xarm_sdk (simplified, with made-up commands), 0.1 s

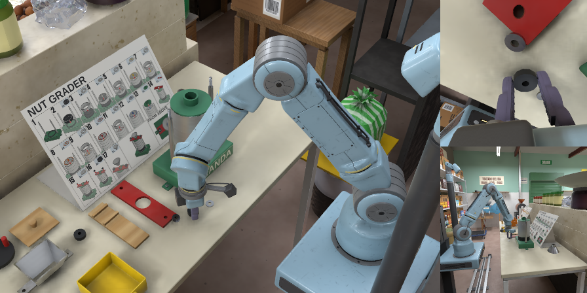R 424 229 23, 0 1 -100, 81 -58 -1, 29. Base. Camera -159 844 1091, 45 -55 -70, -78 -63 0
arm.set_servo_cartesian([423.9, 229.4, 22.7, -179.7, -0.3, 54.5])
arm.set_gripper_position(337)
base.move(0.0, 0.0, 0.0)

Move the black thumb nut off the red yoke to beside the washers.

arm.set_servo_cartesian([423.3, 229.2, 18.3, -179.8, -0.3, 54.5])
arm.set_gripper_position(0)
base.move(0.0, -0.2, 0.0)
